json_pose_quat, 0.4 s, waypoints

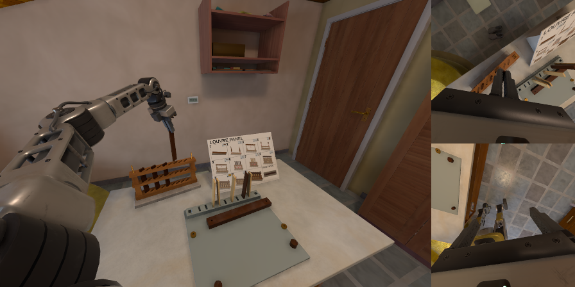R 320 -220 411, 0 0 -100, 0 -100 0, 110. L 481 630 358, 37 7 -93, 18 -98 0, 5. Base. Head 39 25. Camera 112 58 584, 70 57 -42, 63 -78 0
{"right": {"position": [0.320, -0.220, 0.411], "rotation": [0.001, -1.000, 0.000, 0.000], "gripper": 0.110}, "left": {"position": [0.481, 0.630, 0.358], "rotation": [0.018, -0.978, -0.089, -0.189], "gripper": 0.005}, "base": [0.000, 0.000, 0.000], "head": [0.681, 0.435]}

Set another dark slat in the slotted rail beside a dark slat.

{"left": {"position": [0.481, 0.629, 0.250], "gripper": 0.000}}
